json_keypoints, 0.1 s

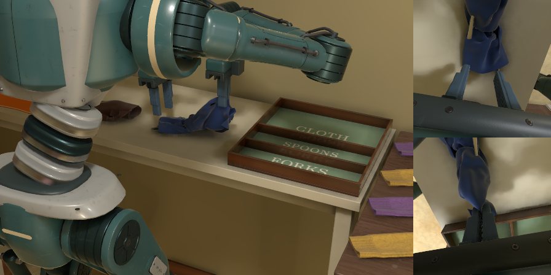R 406 -177 98, 0 0 -100, 100 -6 0, 4. L 401 -15 54, -2 -10 -99, -99 15 0, 41. Base. Camera -886 -650 719, 82 33 -46, 38 -93 1
{"right": {"points": [405.9, -176.5, 218.1, 394.1, -175.9, 98.1, 418.0, -177.4, 98.1]}, "left": {"points": [403.5, -3.3, 173.0, 371.2, -10.7, 53.7, 431.6, -20.1, 53.6]}, "base": [0.0, 0.0, 0.000]}

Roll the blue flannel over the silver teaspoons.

{"right": {"points": [405.8, -176.2, 218.3, 393.2, -175.7, 98.3, 418.6, -177.2, 98.4]}, "left": {"points": [403.3, -6.5, 171.3, 372.6, -11.8, 51.8, 430.1, -19.6, 51.5]}, "base": [0.0, 0.1, 0.000]}
